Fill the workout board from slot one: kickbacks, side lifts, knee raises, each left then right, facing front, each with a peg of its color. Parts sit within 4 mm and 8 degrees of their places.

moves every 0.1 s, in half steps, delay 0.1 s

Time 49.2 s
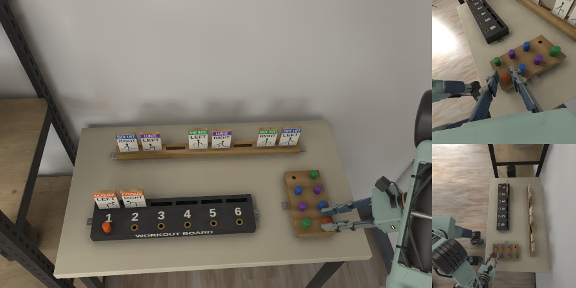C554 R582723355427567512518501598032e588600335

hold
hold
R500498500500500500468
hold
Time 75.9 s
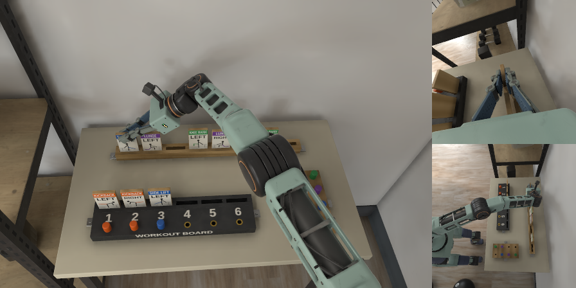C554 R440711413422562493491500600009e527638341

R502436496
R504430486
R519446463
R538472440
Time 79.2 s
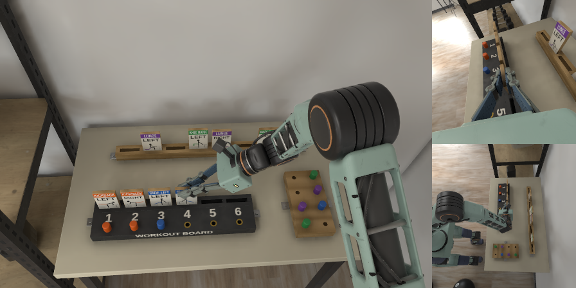C554 R486712369421562494492500600011e546593329

hold
hold
hold
hold
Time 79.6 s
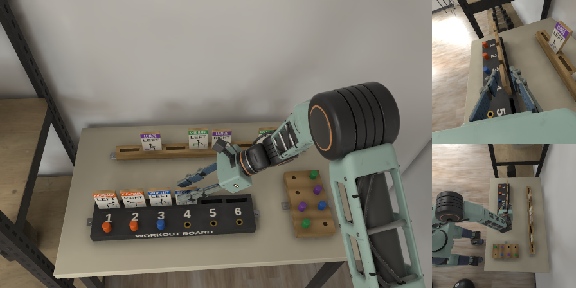C554 R486712369421562494492500600032e546593329

hold
hold
hold
R537494503
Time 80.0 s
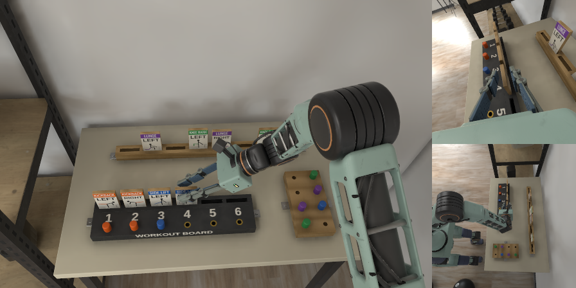C554 R486712369421562494492500600032e546593329

R575486503
R596486503500504500500
R601494502500508497500
R600500498499510496500
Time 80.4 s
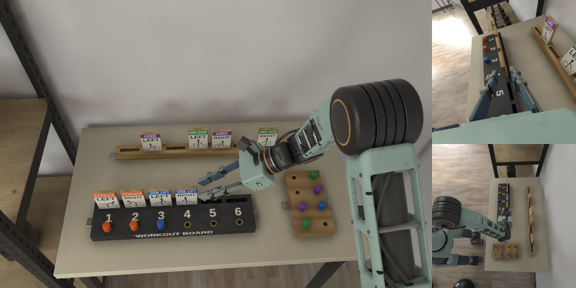C554 R505710370422562497495499600032e555589328

R601502497499512496500
R601504497499512496500e536494499
R604506497500512497500e534498500
R601506497499512496500
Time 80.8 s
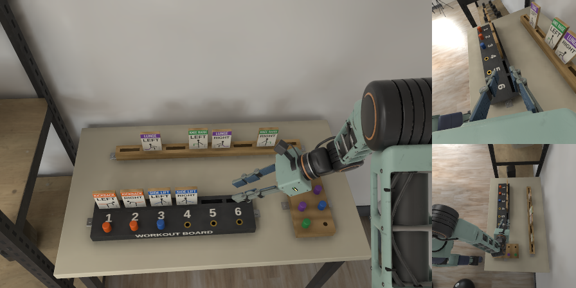C554 R528710369424564504505499600032e563588328

R601506497497514497500
R604506497499514496500
R603506496499512496500
R601506497499512496500
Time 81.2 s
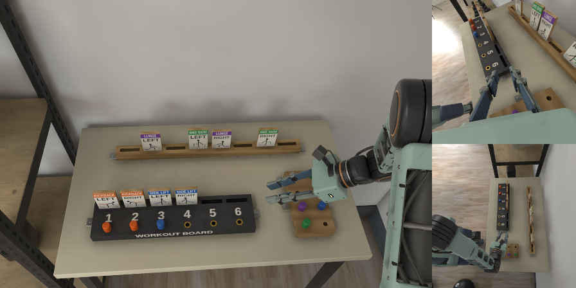C554 R550711368426566511515500599032e573588328

R602506498497512497500
R601508497497512497500
R597510498499512496500e538516508
R581516498500508497500e531522513
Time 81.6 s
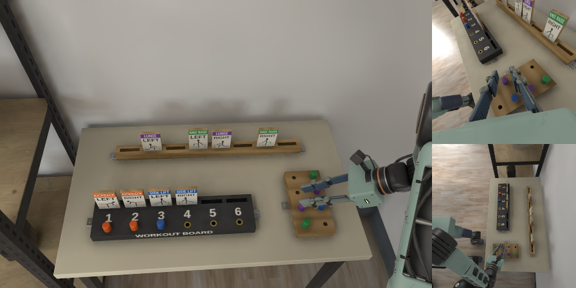C554 R572713367429568517524501597032e582590329

R561522499499504498500
R531516500499502498500
R508504501
hold
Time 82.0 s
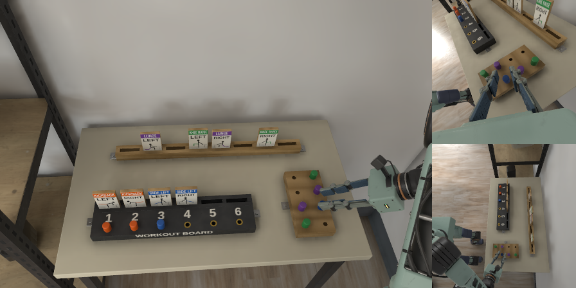C554 R581716367430569519526501596032e587594331

hold
hold
R499516498
R499532498
R500534500501500502500
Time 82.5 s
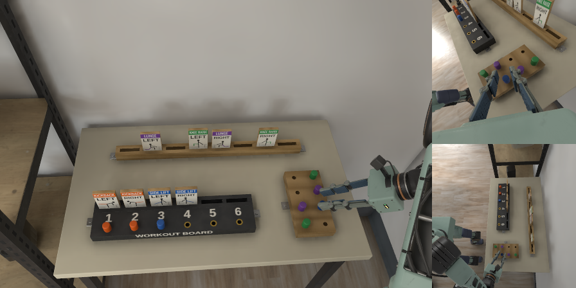C554 R581718367430569518526501596032e587596333

R501526502
R503514500
R500504500
hold
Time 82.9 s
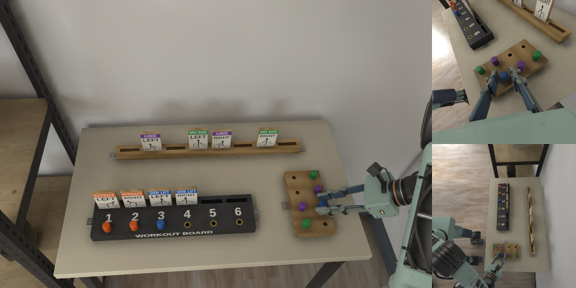C554 R581723367429568519526500596032e589599334

R499500498500500500468
R500500500
hold
hold
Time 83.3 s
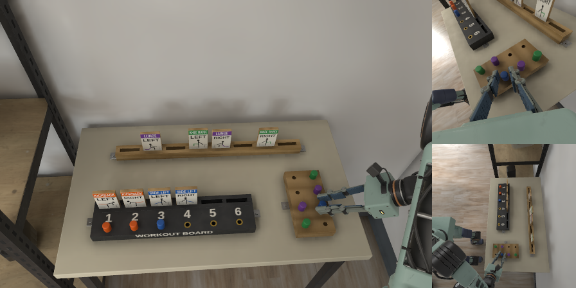C554 R581723367430568519526500596019e589599334

hold
hold
hold
hold
R500480500
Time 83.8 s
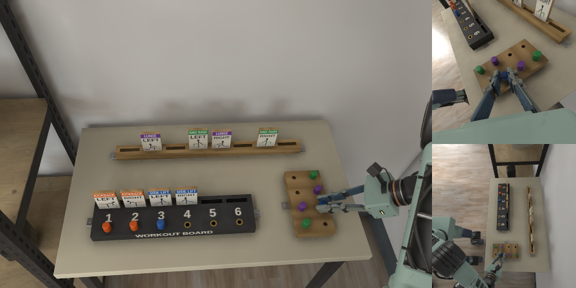C554 R581723367430568519526500596018e589599334

R497458500
R490436498
R479428497
R451440491
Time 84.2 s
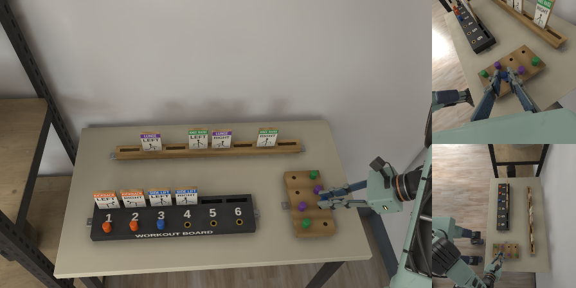C554 R579713367430569519527500596018e585589328

R422458487
R405474485e448460468
R402484485
R400494486
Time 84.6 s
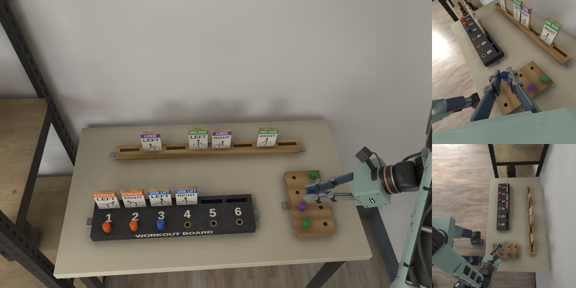C554 R562704364430569519527500596018e574580320

R404500484
R401504483
R401506483
R401508483
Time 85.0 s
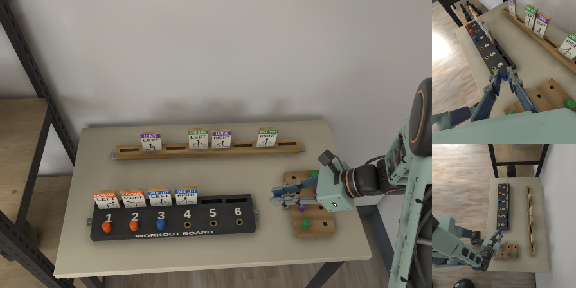C554 R540704361430568519526500596018e566576316

R402512485
R402514485e455502496
R402512485e452504495
R401512483
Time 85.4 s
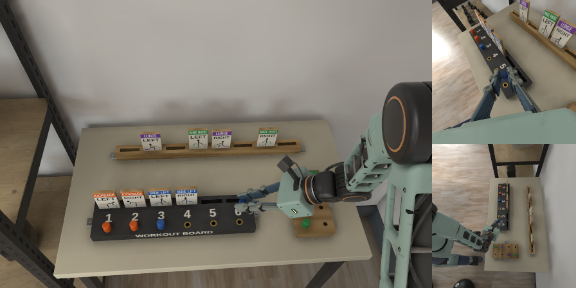C554 R518707357430568519526500596018e557577314

R405514482
R406520484
R410526486
R429534489
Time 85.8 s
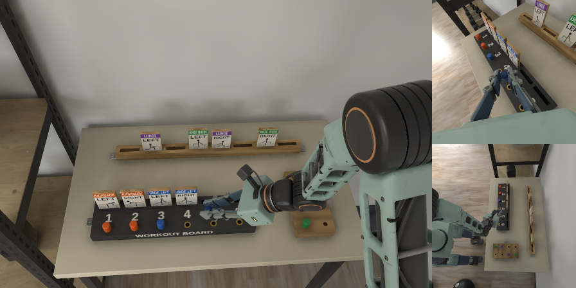C554 R497711354430568519526500596018e547579315

R454540491
R479526497
hold
hold
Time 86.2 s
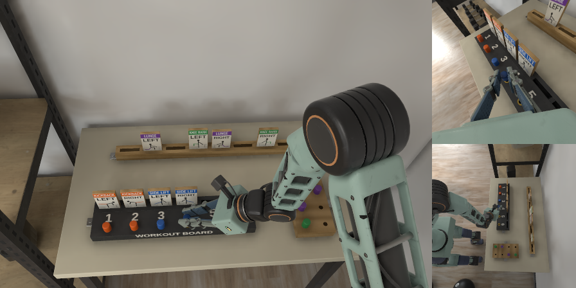C554 R488718353430568519527500596018e541584318

hold
hold
R500504500
R500508500
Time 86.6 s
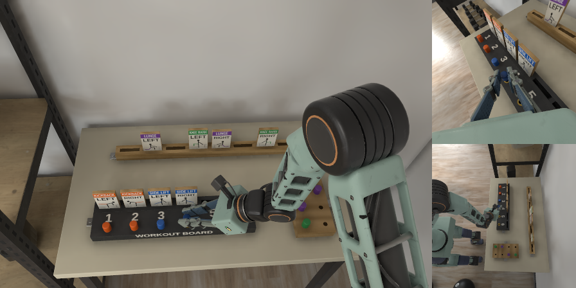C554 R488718352430568519526500596018e541584318

R501516502498500501500
R503522500
R500524500
R500520500
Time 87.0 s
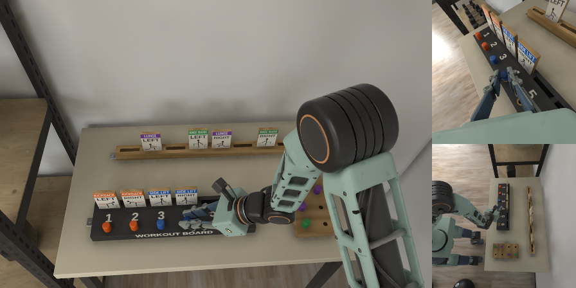C554 R489722353429568519527501596018e540588322

R500510500
R500504500
hold
hold
R500502500500500500513
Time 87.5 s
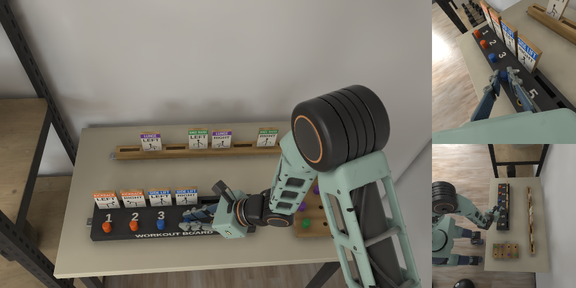C554 R489723353429568519526501596018e539589322

hold
hold
hold
hold
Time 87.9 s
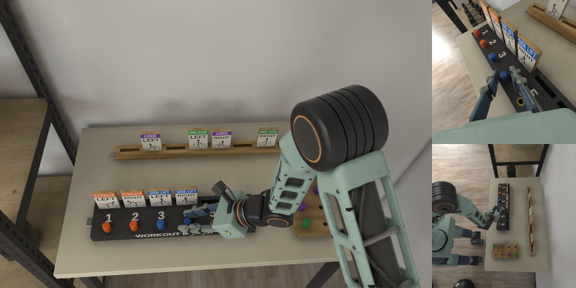C554 R489723353429568519526501596032e539589323

hold
R516462494
R533426493
R541410505500494500500
R534416526498490501500
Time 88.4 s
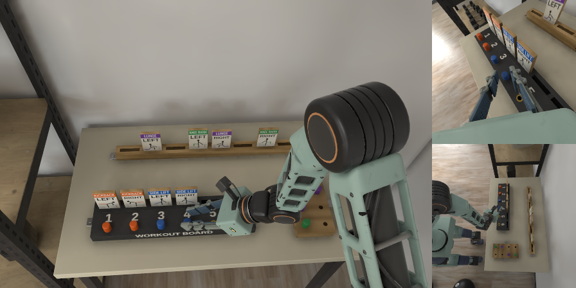C554 R493713352429568519526500597032e547578314

R521438563497486503500
R507460593495484504500
R497482606495484504500
R493490607497486503500e488546554
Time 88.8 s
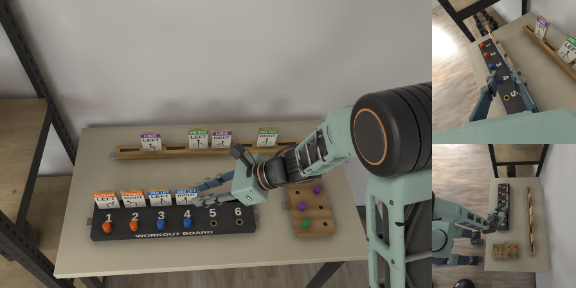C554 R497701367426567509515503599032e552579317

R493490607497486503500e485554557
R488490608498486504500
R491490609498486504500
R491490611498486504500
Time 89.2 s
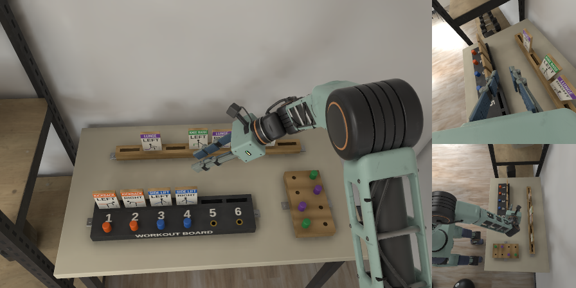C554 R495699390425566498504507600032e549593330

R491494609500488503500
R492498603500490503500
R492512582500492503500
R494528562
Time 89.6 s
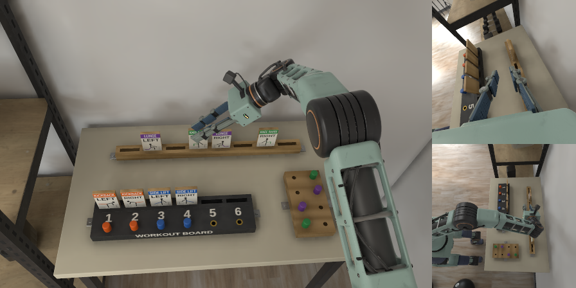C554 R493699413425565488493510599032e550615344

R497524537503500503500
R497508515
hold
hold
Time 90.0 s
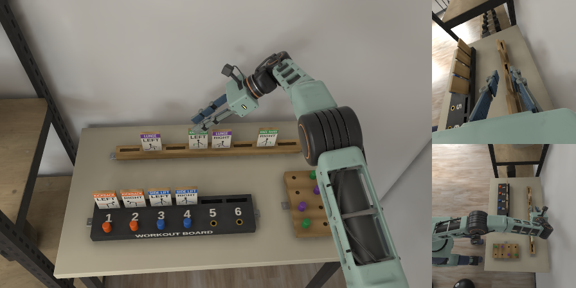C554 R493703419425565487491509599032e551623347

R498520501
R498542501500500500490
R500546500
R501536502
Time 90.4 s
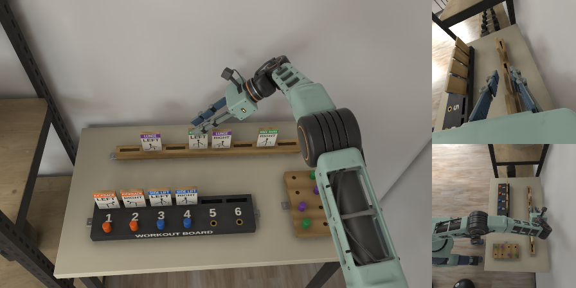C554 R493709419425565487491509599026e551627348

R500518500
R500506500
R500500500
R500500500500500500478
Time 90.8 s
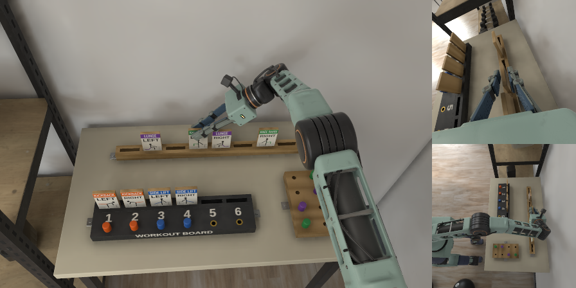C554 R493712419424564488492509599022e551629348

hold
hold
hold
hold
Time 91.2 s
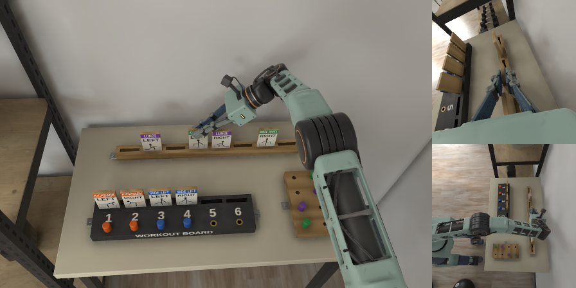C554 R493712419425564488492509599009e551629348

hold
hold
hold
R501478502
R500454500
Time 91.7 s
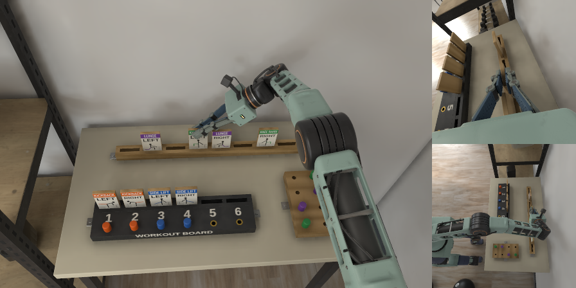C554 R493712419424564487492509599009e551628348

R501430494
R500420484503500500500
R504430458
R507458427503500500500
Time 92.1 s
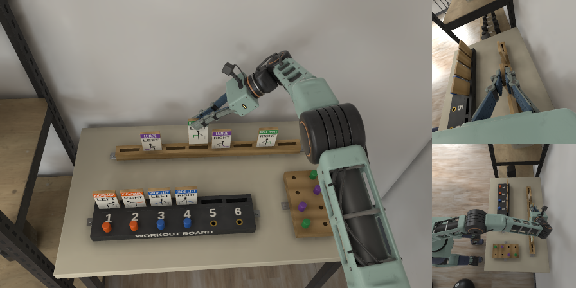C554 R493697416424564489492508599009e550612342

R513488409503498500500
R519510401504498499500
R525524402504498499500
R527528400503498500500
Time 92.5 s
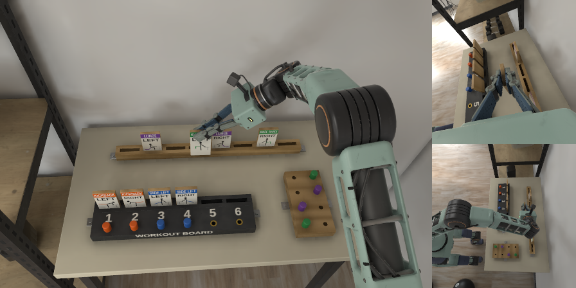C554 R496695397424564492493503600009e551594331

R528530402502498499500
R529534406502498499500
R523536424502498499500
R518536443
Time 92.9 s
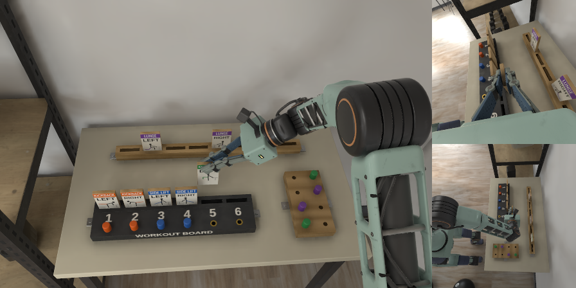C554 R502701376424564494493501600009e555587325

R509522470
R504508489
hold
hold
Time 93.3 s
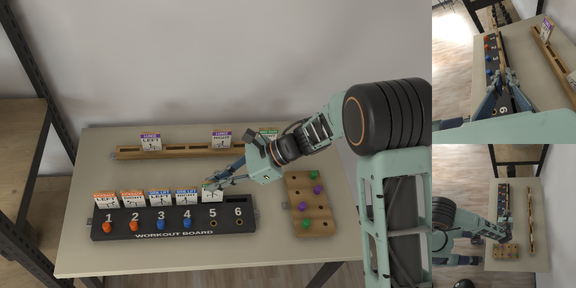C554 R504705370424565493492501600009e555587326

R498504501
R498508501501500502500
R500516500
R501524502
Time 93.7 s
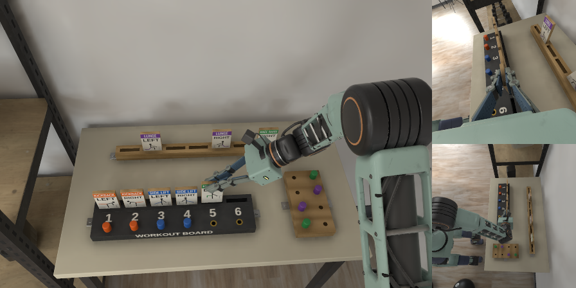C554 R504707370424564494492500600009e555588327

R500526500
R500524500
R500512500502500499500
R500504500
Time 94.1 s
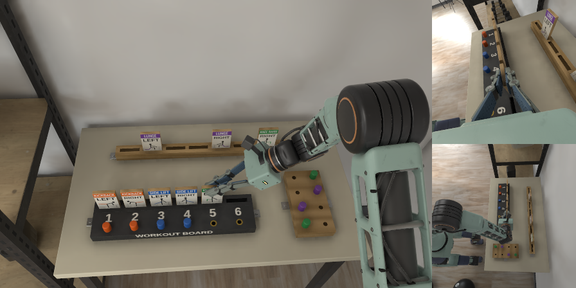C554 R504712370424564494492500600009e555591330

hold
hold
R500500500500500500523
hold
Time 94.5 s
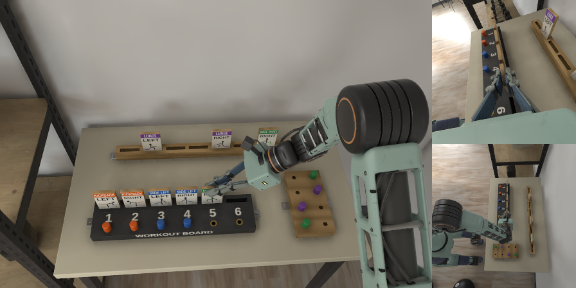C554 R504712370424564494492500600011e555591329

hold
hold
hold
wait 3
R523470502
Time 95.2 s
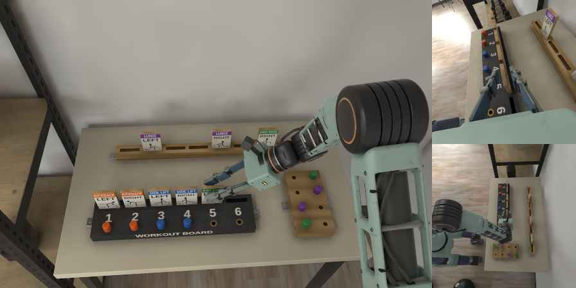C554 R504712370424564494492500600032e555591329

R549442503
R575446493500506500500
R588470484499512498500e528466471
R595492476499516496500
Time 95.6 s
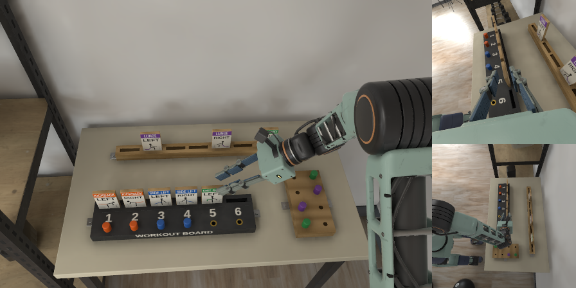C554 R516702370424565497495500600032e561583323

R596510472499516496500
R595520471497516497500
R594524472499518496500
R592526470499518496500
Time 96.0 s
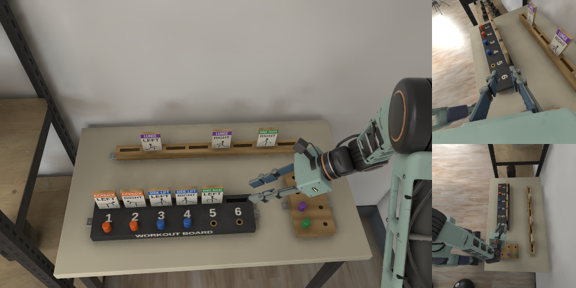C554 R537704364426567506509500600032e569581321

R594528469499518496500
R594530469497518497500
R589530470497516497500
R573534476499510496500
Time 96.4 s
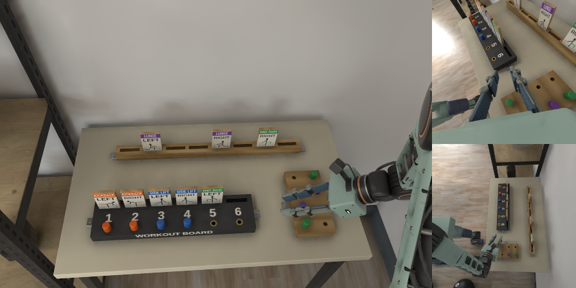C554 R558711357429569517523500597032e580583323

R553534482499504496500
R529522491499502498500
hold
hold
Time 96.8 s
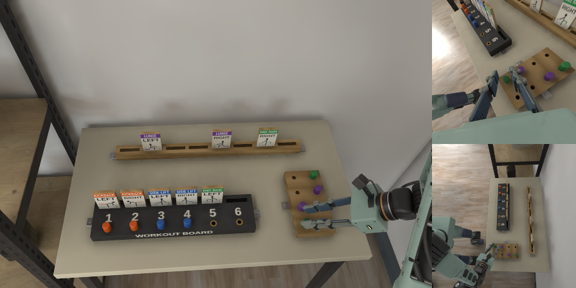C554 R568716354431569519527501596032e584586325

hold
R500516500e495512512
R500530500
R498532501
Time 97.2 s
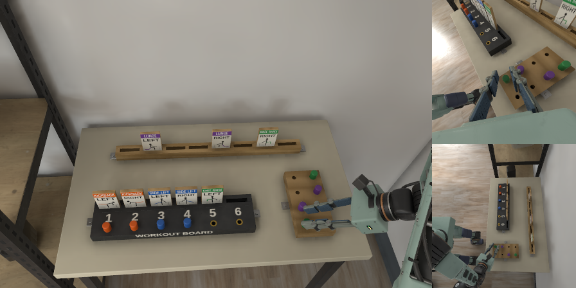C554 R568718353431570519527501596032e584589328

R500524500
R502516499499500498500
hold
hold
